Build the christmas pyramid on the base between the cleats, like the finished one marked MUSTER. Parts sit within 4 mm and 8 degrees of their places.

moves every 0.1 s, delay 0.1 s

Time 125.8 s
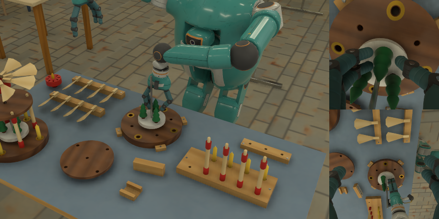C536 R424642577503600498549500587115t500433646i512565646m488565647e418612648 L488714551489599498594510468031t500525645i512476646m488476646e558641517

L505466501
L507462503t500497500i500503500m500503500
L518468513500495500500t500496499i500504499m500504499e509475498
L530478520499490499500t500499500i500502500m500502500
L538485509498486499500t500495499i500505499m500504499
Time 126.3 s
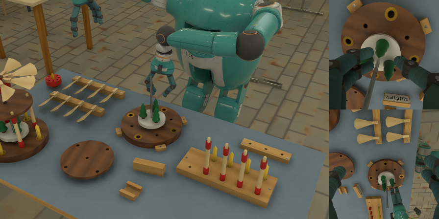C536 R424642577503600498549500587115t500433646i512565646m488565647e418612647 L492698553489599498595510471027t500523645i512478646m488478646e562630516

L541490490498485499500t500487496i500510497m500510497
L539496474498485499500t500499500i500502500m500501500
L535499464499486499500t500504502i500497501m500497501
L533500460499487499500t500508503i500494502m500494502
L533500460498488499500
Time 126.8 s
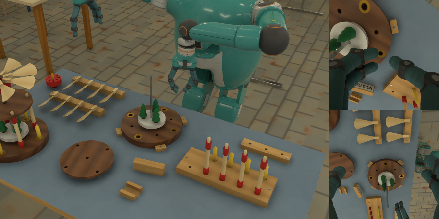C536 R424642577503600498549500587115t500433646i512565646m488565647e418612647 L513693546491599492600509497018t500518644i512483645m488482645e580625511

L533501461498487499500e544495500
L532501461498487499500e542494503
L529501458498487499500
L525503456498487499500
L520506454498487499500
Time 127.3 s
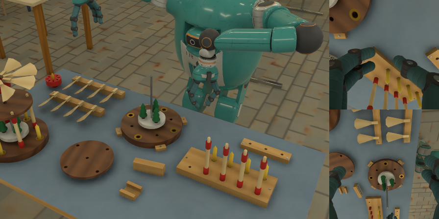C536 R424641577503600498549500587115t500433646i512565646m488565647e418611648 L531693524495599487597508521026t500522645i512479646m488479646e604623512

L515508452497487499500
L511510452498487499500
L507511455498488499500
L504517464498491499500
L502523476499494499500
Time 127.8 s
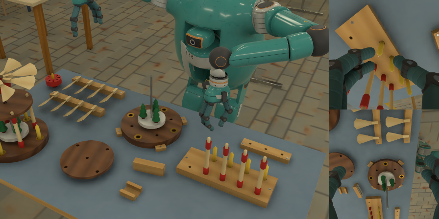C536 R424642577503600498549500587115t500433646i512565646m488565647e418611648 L539698498501599483589507544026t500522645i512479646m488479646e612627512

L501522488e496506498
L500517496499499500500
L500509500
hold
hold
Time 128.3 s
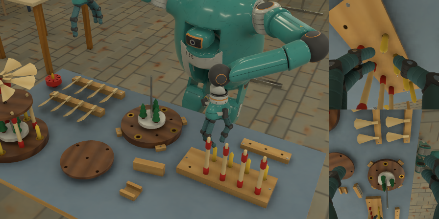C536 R424642577503600498549500587115t500433646i512565646m488565647e418612648 L540707491503598482587507549026t500522645i512479646m488479646e609630511

L500508500
L500516500500499500500
L500519500
L500518500
L500515500
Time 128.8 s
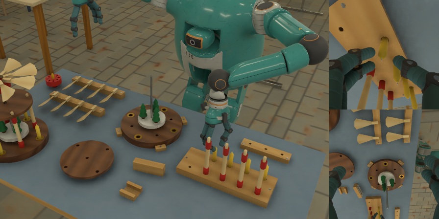C536 R424642577503600498549500587115t500433646i512565646m488565647e418612648 L540713491503598482586507550026t500522645i512479646m488479646e608633511

L500511500
L500506500
hold
hold
Lt500496500i500503500m500503500
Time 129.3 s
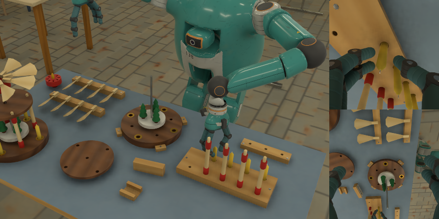C536 R424642577503600498549500587115t500433646i512565646m488565647e418612648 L540718491503598482586507550026t500522645i512479646m488479646e608636511

Lt500495500i500504500m500504500
Li500504500
Lt500495500i500504500m500504500
Lt500495500i500504500m500504500
Li500504500m500504500
Lt500496500i500504500m500504500
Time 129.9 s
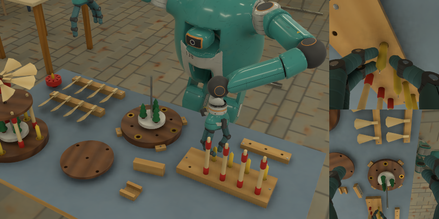C536 R424642577503600498549500587115t500433646i512565646m488565647e418612648 L540718491503598482586507550014t500515645i512484646m488484646e608636511

Li500504500m500504500
Lt500498499i500502499m500501499
Lt500489495i500508497m500507497
Lt500488495i500509497m500508497
Lt500491496i500507497m500506498
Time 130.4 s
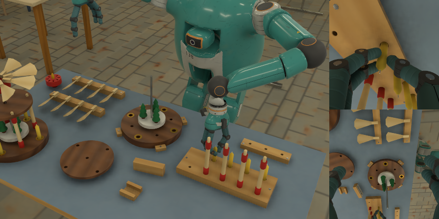C536 R424642577503600498549500587115t500433646i512565646m488565647e418612648 L540718491503598482586507550005t500511645i512488646m488489645e608636511

Lt500491496i500509497m500506498
Lt500490495i500510496m500507497
hold
L500498500t500490496m500506498
L500488500
L499477502499501500500
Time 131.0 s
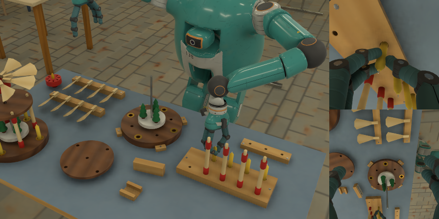C536 R424642577503600498549500587115t500433646i512565646m488565647e418612648 L540717491503598482586507550002t500509644i512489646m488490645e608635511

L492476514499504500500t500492496i500509497
L484479527500508500500t500492497i500508497m500505498
L477484538501512500500t500493497
L474487544500514500500t500494497i500507497m500504498
L473488546500514500500m500503499e473493498
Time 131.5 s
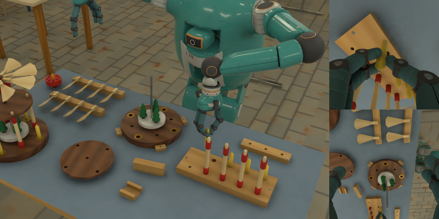C536 R424642577503600498549500587115t500433646i512565646m488565647e418611648 L532706504500598481593507537002t500509645i512489646m488490645e605631511

L472488547500514500500
L472488547500514500500
L473488546500514500500m500504498
L473488546501514500500
L473488546501514499500
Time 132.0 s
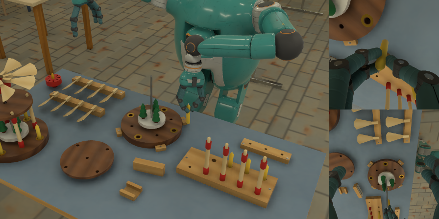C536 R424642577503600498549500587115t500433646i512565646m488565647e418612648 L517699530495598481599507511003t500510644i512489646m488490645e588628510

L473492547500514500500t500492497i500508497m500504499
L473497547500515500500m500505499e456497511
L472503547500515500500e454500514
L474509544500514500500m500505498e456505516
L479517536501511500500
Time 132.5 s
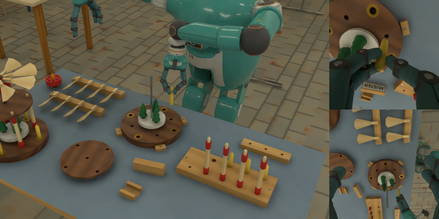C536 R424642577503600498549500587115t500433646i512565646m488565647e418612647 L502698556491598483598507483002t500509645i512489646m488491646e564627516

L485523524501507501500t500494498i500507498m500504499
L493523513500504501500i500506498m500503499
L498519504t500495498
L499511500i500505498m500502499
Lt500496498
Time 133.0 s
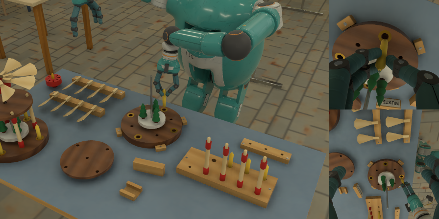C536 R424642577503600498549500587115t500433646i512565646m488565647e418612647 L496708565489598484596507474003t500510645i512489646m488490646e552634521

Lt500497498i500504498m500501499
L501500500
L501501500501500500500
L500506500503500500500t500494498i500506498m500503499
L500510500504500499500t500492497i500508497m500505498
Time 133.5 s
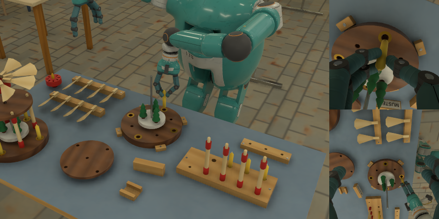C536 R424642577503600498549500587115t500433646i512565646m488565647e418612648 L496709565488598486596507474004t500510645i512489646m488490645e552635520

L500510500t500491497m500506498
L500509500
L500510500t500493497m500505498
L500511500t500494497m500504498
L500511500t500495498i500507498m500503499
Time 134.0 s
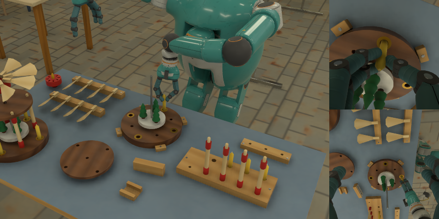C536 R424642577503600498549500587115t500433646i512565646m488565647e418612648 L496715565489599488596507474002t500509645i512489646m488491645e553639520

L500510500i500506498
L500506500
Lt500495498
hold
Lt500496498i500505498m500502499
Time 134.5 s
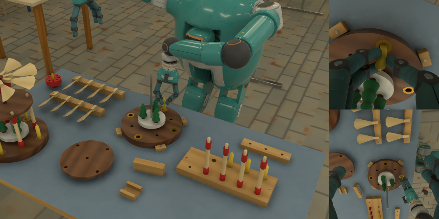C536 R424642577503600498549500587115t500433646i512565646m488565647e418612648 L496718565489599488596507474003t500510645i512489646m488490645e552641520

Lt500497499i500504499
Lt500499500i500501500m500501500
Lt500501500i500499500m500499500
Lt500502500i500498500m500498500
Lt500503500i500497500m500496500
Lt500504500i500495500m500495500
Lt500509500i500490500m500489501
Lt500508500i500492500m500491501
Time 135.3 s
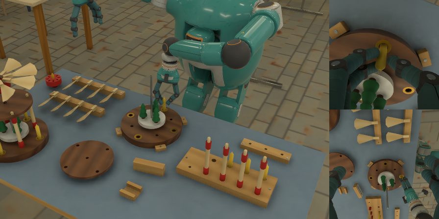C536 R424642577503600498549500587115t500433646i512565646m488565647e418612647 L496718565489599488596507474012t500514645i512484647m488486646e552641520

Lt500506500i500496500m500495501
Lt500503500
L500498500
L500487500
L501475499
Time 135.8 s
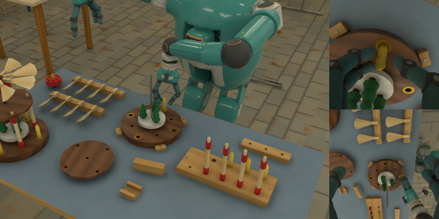C536 R424642577503600498549500587115t500433646i512565646m488565647e418612648 L496717565490599488596507474025t500522645i512479647m488479647e552641520

L505468493500497500500
L510467485500494500500
L517470474500490500500
L524475465500486500500
L527480461499485500500
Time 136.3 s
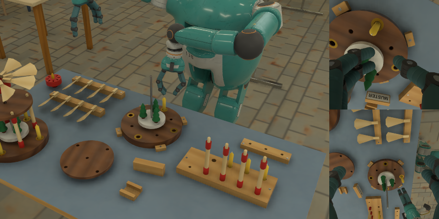C536 R424642577503600498549500587115t500433646i512565646m488565647e418612648 L502701556490599487599508486025t500522645i512479647m488479647e561631517

L528484460499485500500
L528488459500484499500e543489492
L529493458500484499500e542491495
L529497457499484499500
L529500458499485499500
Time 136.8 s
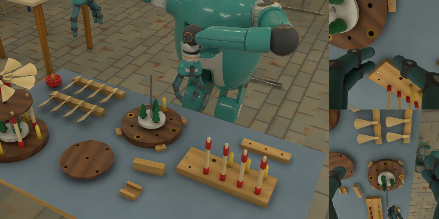C536 R424642577503600498549500587115t500433646i512565646m488565647e418612648 L518694534495599484599508515025t500522645i512479647m488479647e585625511

L529500457499485500500
L529500457499485500500
L529501457499485500500
L529502458499484499500e529498505
L529503458499484499500e525499505
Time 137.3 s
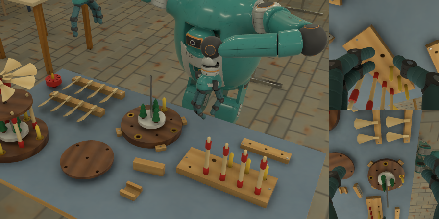C536 R424642577503600498549500587115t500433646i512565646m488565647e418612648 L534694510500598483590508543025t500522645i512479647m488479647e606625511

L529506457499485500500e521501505
L528509459500485500500e517504504
L527509460499486500500e514503504
L521518470499489499500
L514523480499492499500
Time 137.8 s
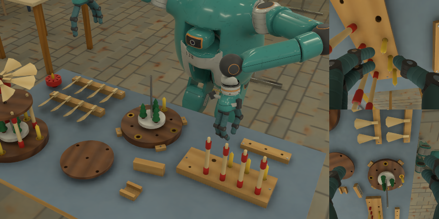C536 R424642577503600498549500587115t500433646i512565646m488565647e418612648 L550698488506598483574507566025t500522645i512479647m488479647e617626514

L507523490500496500500
L502517496
L500510500
hold
hold
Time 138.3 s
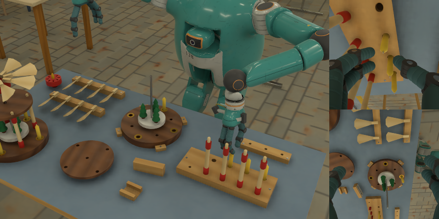C536 R424642577503600498549500587115t500433646i512565646m488565647e418612648 L553708484507598483571507570025t500522645i512479647m488479647e618630513

hold
L500507500
L500515500500500499500
L500518500
L500517500
L500515500
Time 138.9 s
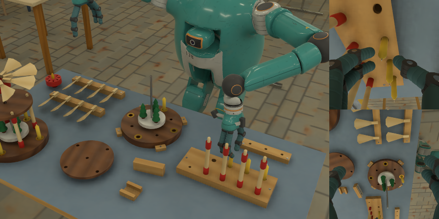C536 R424642577503600498549500587115t500433646i512565646m488565647e418612648 L553713484508598483571506570025t500522645i512479647m488479647e616632513

L500510500
L500505500
L500502500
hold
Lt500496500i500504500m500504500
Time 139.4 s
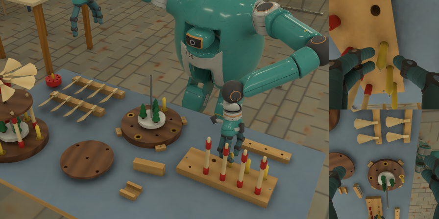C536 R424642577503600498549500587115t500433646i512565646m488565647e418612648 L553718484508598483571507570025t500522645i512479647m488479647e615635512

Lt500495500i500505500m500505500
Li500505500m500505500
Lt500495500i500505500m500505500
Lt500495500i500505500m500505500
Lt500495500i500505500m500505500
Lt500499500i500501500m500501500
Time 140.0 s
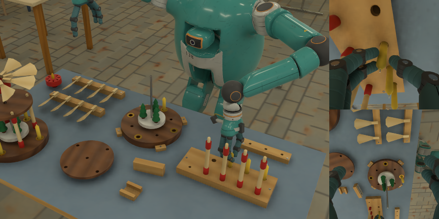C536 R424642577503600498549500587115t500433646i512565646m488565647e418612648 L553718484508598483571507570012t500515645i512485647m488486647e616635512

Lt500493497i500506498m500506498
Lt500486494i500511496m500511496
Lt500485493i500512495m500513495
Li500512495m500510496
Lt500489495m500508497
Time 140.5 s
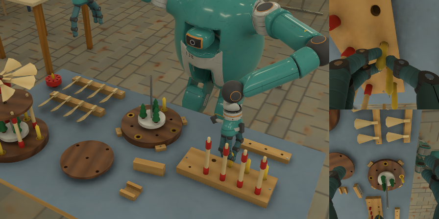C536 R424642577503600498549500587115t500433646i512565646m488565647e418612648 L553718484508598483571507570002t500509644i512489646m488492646e616635512

Lt500492497i500509497m500504498
Lt500493497i500508497
Lm500503499
L500498500t500494498i500507498m500503499
L500489500
